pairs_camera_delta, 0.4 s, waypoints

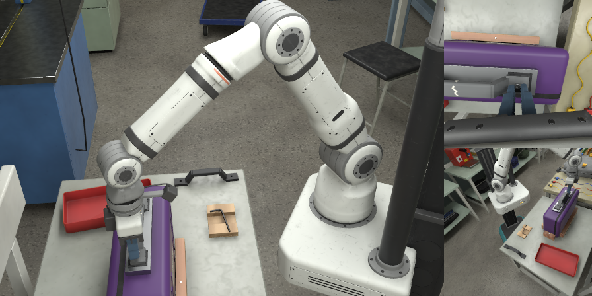R -182 211 1111, 2 81 58, 23 57 -79, 9. Base. Camera 1793, -2 -81 -59

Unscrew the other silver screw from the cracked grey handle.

position x=+1 y=+1 z=-1 rotation rx=-0.2 ry=-3.6 rz=-2.8 grip=-9 | base forward=+0 left=+0 turn_left=+0.0
